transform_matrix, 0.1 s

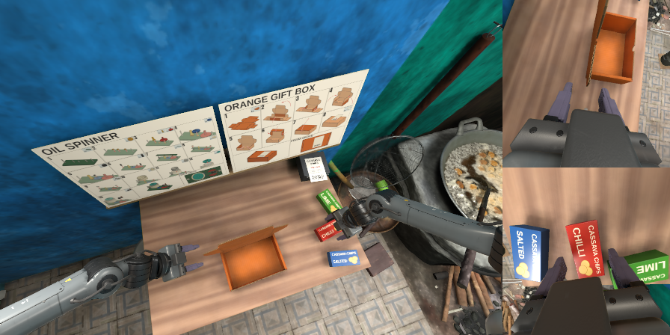R 291 -376 915, -4 14 -99, 97 23 -1, 76. L 290 163 1027, 8 -59 -80, -99 -12 -1, 49. Base. Head -12 66. Camera 218 -12 1843, 40 -9 -91, -21 -98 0
right matrix: -0.226 0.973 -0.038 0.291 0.963 0.229 0.140 -0.376 0.146 -0.005 -0.989 0.915; gripper: 0.076
left matrix: 0.090 -0.993 0.078 0.290 -0.796 -0.118 -0.594 0.163 0.599 -0.008 -0.801 1.027; gripper: 0.049
base: 0.000 0.000 0.000
head: -0.210 1.151

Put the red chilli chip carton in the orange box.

right matrix: -0.223 0.974 -0.034 0.291 0.964 0.226 0.139 -0.376 0.143 -0.002 -0.990 0.886; gripper: 0.073
left matrix: 0.090 -0.993 0.078 0.290 -0.796 -0.118 -0.594 0.164 0.599 -0.009 -0.801 1.027
